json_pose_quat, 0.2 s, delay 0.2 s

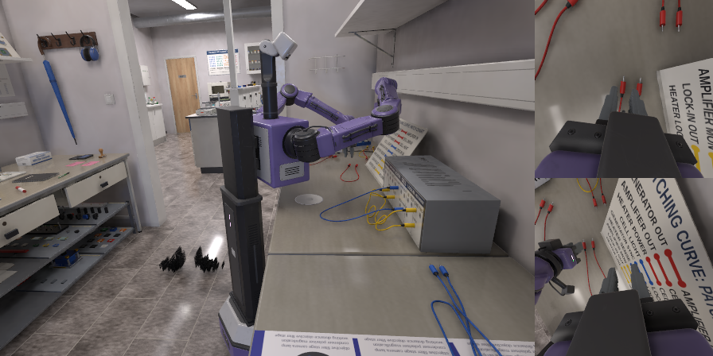R 637 -52 243, 31 28 -91, 67 -75 0, 26. L 599 146 72, 34 25 -91, 58 -81 -1, 23. Base. Camera -504 -1108 486, 40 86 -31, 90 -44 -6
{"right": {"position": [0.637, -0.052, 0.243], "rotation": [0.077, -0.912, -0.348, -0.202], "gripper": 0.026}, "left": {"position": [0.599, 0.146, 0.072], "rotation": [0.068, -0.930, -0.297, -0.205], "gripper": 0.023}, "base": [0.000, 0.000, 0.000]}

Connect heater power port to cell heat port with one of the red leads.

{"left": {"position": [0.604, 0.150, 0.044], "rotation": [0.071, -0.923, -0.317, -0.206]}}
